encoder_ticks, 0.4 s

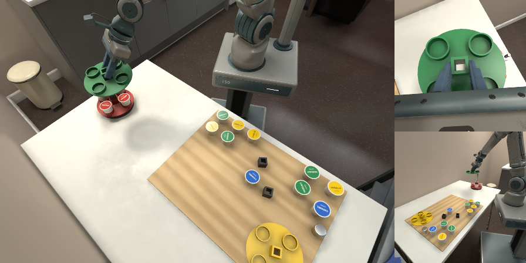R joints 36 15 -17 115 20 14 -23, 409 -440 269, 37 -47 -80, -74 -67 5, 27. Torso joints 484. Base. Camera 862 5 743, -52 -16 -84, -26 97 -3
2462,2223,1849,3356,2271,2207,1790,27,484,0,0,2048

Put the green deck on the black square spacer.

2725,2276,2003,3277,2396,2249,1538,17,484,0,0,2048
